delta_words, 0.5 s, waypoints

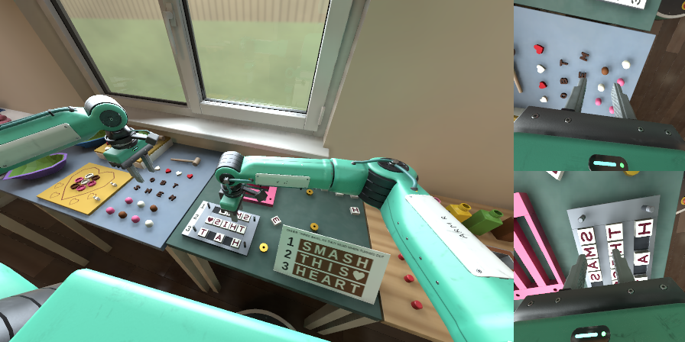R -67 514 333, 0 100 0, -27 0 -96, 40. L -366 394 403, 0 100 1, -30 1 -95, 40. Base. Camera 585, 0 69 73, 100 0 0

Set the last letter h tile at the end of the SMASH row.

R right 209 down 2 away 23 ccw 3 L right 0 B500500500
